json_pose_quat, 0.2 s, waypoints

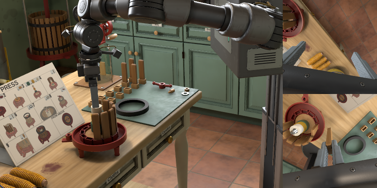R 603 -245 309, 0 0 -100, 25 -97 0, 11. L 594 151 331, 0 0 -100, 0 100 0, 110. Base. Camera 573 1552 916, -8 -92 -39, -99 12 -6
{"right": {"position": [0.603, -0.245, 0.309], "rotation": [0.000, 0.992, 0.125, 0.000], "gripper": 0.011}, "left": {"position": [0.594, 0.151, 0.331], "rotation": [0.000, 0.000, -1.000, 0.000], "gripper": 0.110}, "base": [0.000, 0.000, 0.000]}

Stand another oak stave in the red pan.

{"right": {"position": [0.616, -0.196, 0.322], "rotation": [0.000, 0.983, 0.181, 0.000], "gripper": 0.000}, "left": {"position": [0.594, 0.152, 0.331]}}
